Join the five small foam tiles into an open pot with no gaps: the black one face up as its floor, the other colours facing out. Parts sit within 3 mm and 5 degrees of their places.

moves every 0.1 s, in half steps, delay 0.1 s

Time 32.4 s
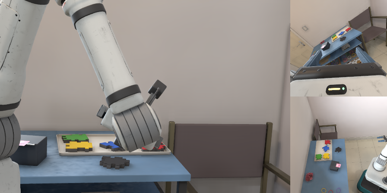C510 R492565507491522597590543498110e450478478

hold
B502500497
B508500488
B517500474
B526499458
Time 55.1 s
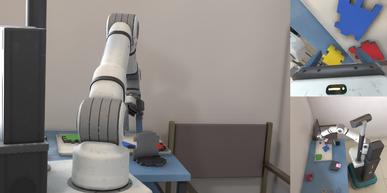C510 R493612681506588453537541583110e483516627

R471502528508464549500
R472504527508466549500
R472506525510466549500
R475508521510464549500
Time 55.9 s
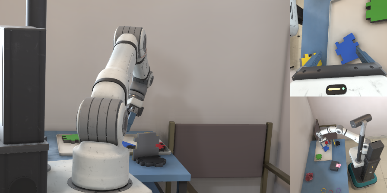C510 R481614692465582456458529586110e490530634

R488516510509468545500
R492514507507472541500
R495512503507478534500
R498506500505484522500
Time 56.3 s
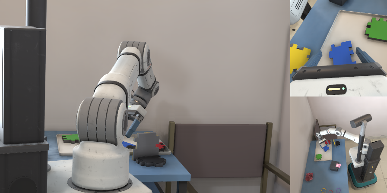C510 R479617693452573451437510577110e493539637

R498506500501490513500
R500502500501496506500
hold
R500498500500500500500
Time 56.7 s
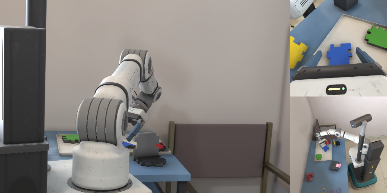C510 R479618694448568449430500571110e494544639

hold
hold
R500506498
R498514498
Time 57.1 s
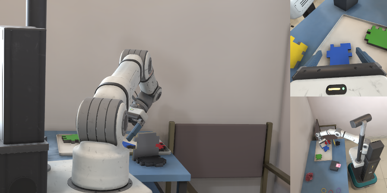C510 R479618694448568449430500571110e494544639

R498524500500502500500
R498530500
R500532500500502500500
R500528500
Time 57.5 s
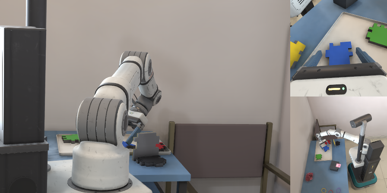C510 R478622693447568449431500572110e494546639

R500518500
R500512500
hold
hold
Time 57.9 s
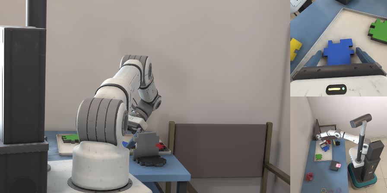C510 R478627694447568449431500572110e494549640

R500498500500500500486
hold
hold
hold
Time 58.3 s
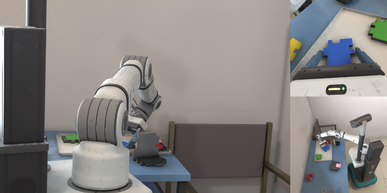C510 R478627694447568449431500572101e494549640

hold
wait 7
R500490500502498498500
R500476500506496499500
R502452498513494499500
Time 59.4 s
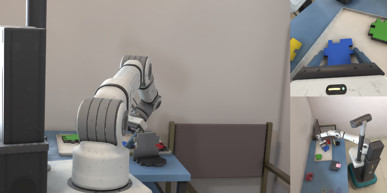C510 R479626694448568449430500572096e494548640

R507434495519490496500
R511408486528484494500
R517394477534480493500
R526388467541476493500
